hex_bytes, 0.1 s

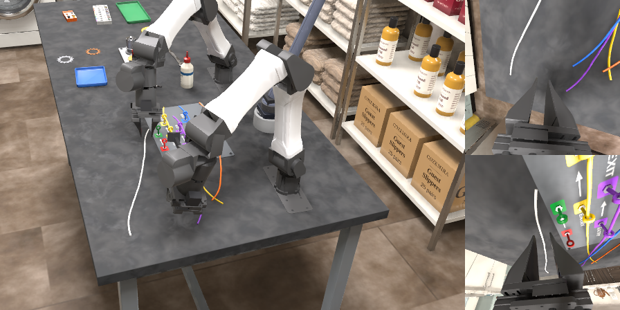R -191 904 1315, 3 95 -32, 99 2 13, 27. L -89 864 997, -31 94 12, 91 26 31, 19. Camera 940, 4 59 81, 100 -6 0

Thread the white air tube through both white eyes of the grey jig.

7A17E38418087F17FFA447FF800800800800800BE9
